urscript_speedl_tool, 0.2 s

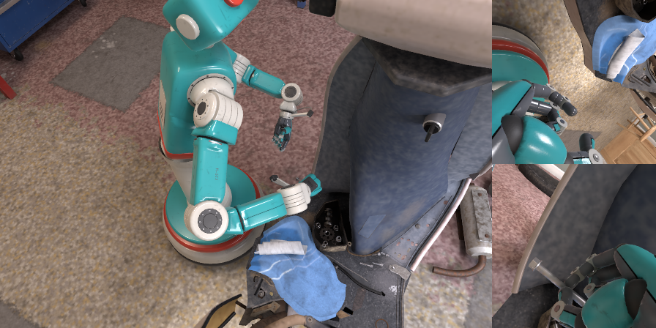R 67 869 502, -9 94 32, 77 -14 62, 0, tips 12 24 72, 12 34 73, 4 29 44, -7 28 39, -14 27 35. L 6 863 635, -35 -18 -92, 6 -98 17, 11, tips 11 -16 72, 11 -45 72, 4 -29 49, -7 -26 43, -14 -26 39. Camera 1342, -9 83 56, 99 11 0

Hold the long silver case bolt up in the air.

speedl(in_tool([0.158, 0.022, 0.021, 0.16, 0.12, -0.72]), a=5) # right
rq_move(255) # right
set_thumb([0.000, 0.000, 0.000]) # right
set_index([0.000, 0.000, 0.000]) # right
set_middle([0.000, 0.001, -0.006]) # right
set_ring([0.000, 0.000, 0.000]) # right
set_little([-0.004, 0.005, -0.004]) # right
speedl(in_tool([0.000, 0.000, 0.000, 0.00, 0.00, 0.00]), a=5) # left
rq_move(212) # left
set_thumb([0.000, 0.000, 0.000]) # left
set_index([0.000, 0.000, 0.000]) # left
set_middle([0.000, 0.000, 0.000]) # left
set_ring([0.000, 0.000, 0.000]) # left
set_little([0.000, 0.000, 0.000]) # left
